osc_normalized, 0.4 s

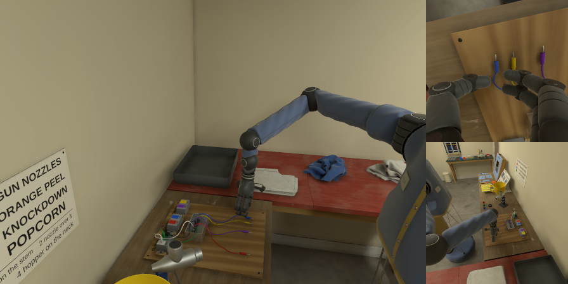R 649 -389 35, 3 4 -100, 20 98 4, 20, tips 0 -22 159, 15 21 160, -15 21 160. Base. Camera 511 790 842, 23 -91 -36, -97 -25 1

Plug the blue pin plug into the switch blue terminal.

[-0.031, 0.010, -0.153, 0.047, -0.034, -0.004, 0.73, 0.000, 0.000, 0.000, 0.000, 0.000, 0.000, 0.000, 0.000, 0.000, 0.000, 0.000, 0.001]
